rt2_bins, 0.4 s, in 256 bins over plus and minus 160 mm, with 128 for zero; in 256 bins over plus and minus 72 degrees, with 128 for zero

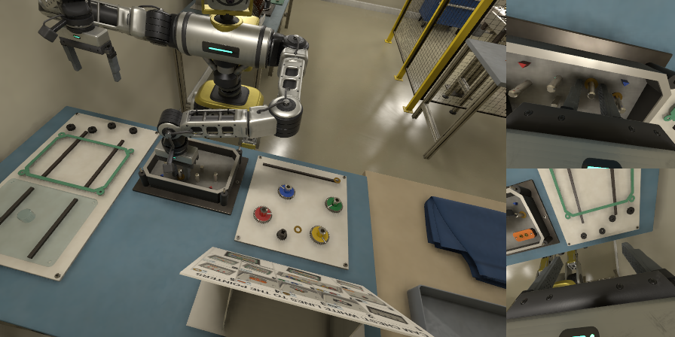R 281 -319 258, 0 -5 -100, -5 -100 5, 110. L 418 -48 34, 0 0 -100, -8 -100 0, 31. Base. Camera 873 196 692, -63 -3 -77, -17 98 11

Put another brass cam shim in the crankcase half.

0 128 128 128 128 128 128 0 128 131 152 128 128 128 183 128 128 128
